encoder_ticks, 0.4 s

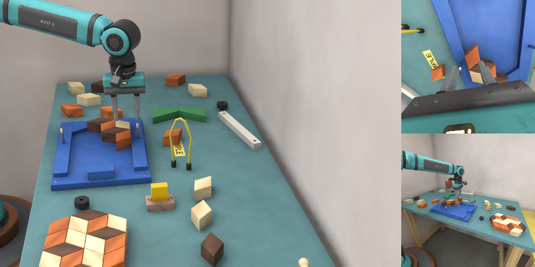R joints 40 -2 102 0 79 -113, 502 -369 116, 0 0 -100, -95 30 0, 46. Base. Camera 111 -1746 757, 37 82 -44, 91 -41 0
2502,2027,3212,2049,2952,768,46,0,0,2048

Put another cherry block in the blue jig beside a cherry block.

2435,2122,3118,2048,2952,1002,59,0,0,2048
